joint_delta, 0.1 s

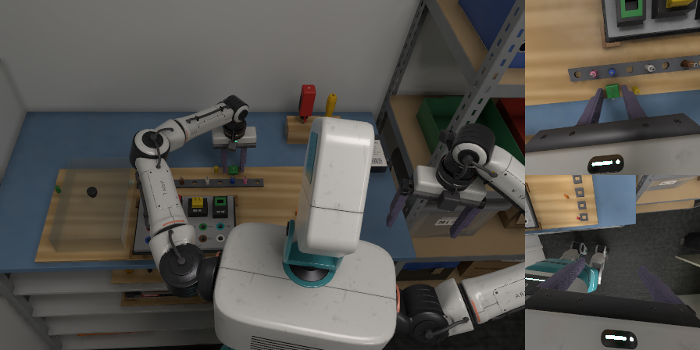R joints 153 57 -98 118 -36 112 -110, 240 -240 1213, 0 0 -100, 0 -100 0, 128. L joints 98 34 -110 72 102 -78 51, 568 243 895, 0 0 -100, -27 96 0, 44. Torso joints 357. Base. Camera -352 70 2030, 62 5 -78, 16 -98 7

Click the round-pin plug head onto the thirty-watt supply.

L495500500497498504503500 B500500500
